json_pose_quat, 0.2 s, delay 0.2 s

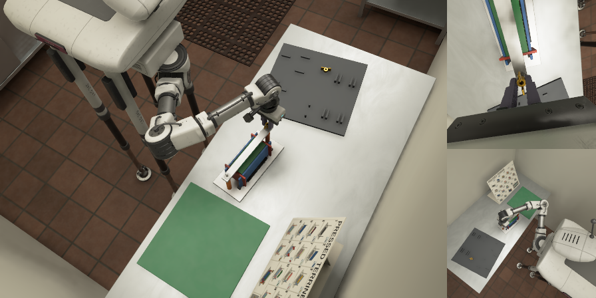R 621 19 154, 1 -1 -100, -99 13 -1, 17. Base. Camera 964 -615 1416, -30 33 -89, 85 53 -9
{"arm": {"position": [0.621, 0.019, 0.154], "rotation": [0.001, -0.661, 0.750, -0.005], "gripper": 0.017}, "base": [0.000, 0.000, 0.000]}

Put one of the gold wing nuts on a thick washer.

{"arm": {"position": [0.621, 0.019, 0.147], "gripper": 0.009}}
